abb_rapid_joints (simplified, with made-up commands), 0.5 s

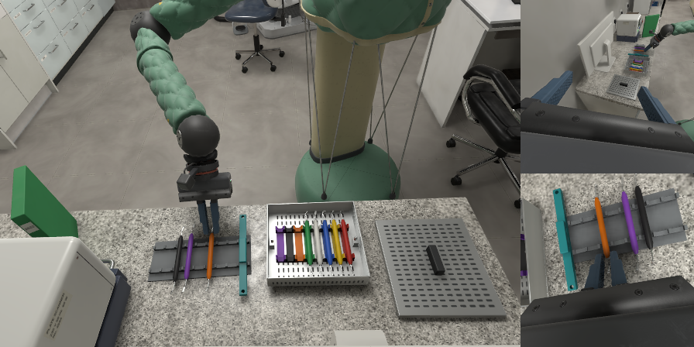R joints -42 59 32 120 47 -58 -150, 535 -688 30, 55 -14 -83, -25 -97 0, 12. L joints 53 26 -23 102 96 -79 131, 809 67 444, 10 -92 -37, -95 2 -31, 110. Torso joints 696. Base. Camera 955 -644 643, -65 13 -75, 28 96 -8
T_ROB_R: MoveAbsJ [-42.4,59.3,32.4,119.7,47.3,-58.3,-150.1], v10, fine, tool0;
T_ROB_R: g_MoveTo 11.9;
T_ROB_L: MoveAbsJ [53.5,26.1,-23.2,101.7,95.7,-79.1,131.3], v10, fine, tool0;
T_ROB_L: g_MoveTo 110.0;
Set_torso [696.0];
Set_base [0.0,0.0,0.0];

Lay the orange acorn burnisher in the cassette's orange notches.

T_ROB_R: MoveAbsJ [-42.5,59.4,32.7,119.8,47.6,-58.6,-150.1], v10, fine, tool0;
T_ROB_R: g_MoveTo 0.0;
